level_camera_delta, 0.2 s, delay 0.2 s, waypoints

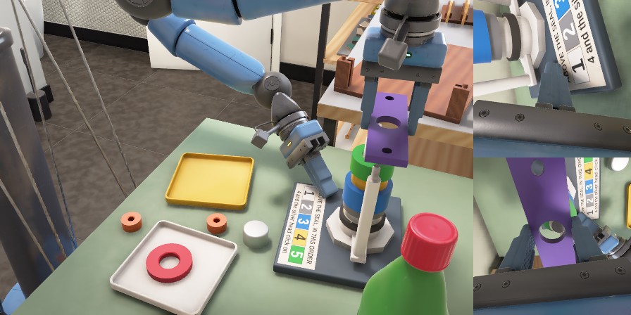R 208 332 552, 1 100 0, -96 1 28, 51. L 163 543 658, 43 54 -72, -28 84 47, 0. Base. Camera 1418, -1 58 81, 100 1 0

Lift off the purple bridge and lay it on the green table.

R494483413500522501496 L500512500502500502500 B500500500
